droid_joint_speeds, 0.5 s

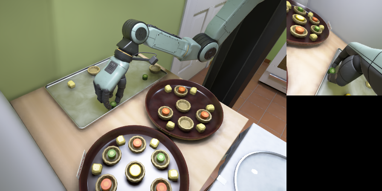R joints 23 27 89 15 -80 -21, 709 -185 28, 3 1 -100, 100 2 3, 10, tips 20 35 149, 21 76 151, 8 52 90, -13 48 79. Torso joints 549. Base. Camera 969 167 511, -54 -44 -71, -68 73 7

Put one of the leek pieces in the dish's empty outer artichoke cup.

[0.00, 0.00, 0.00, 0.00, 0.00, 0.00, 1.00, 0.000, 0.010, -0.003, 0.002, -0.011, -0.002, 0.000, -0.002, -0.008, 0.000, 0.000, -0.007, 0.000, 0.000, 0.000, 0.000]
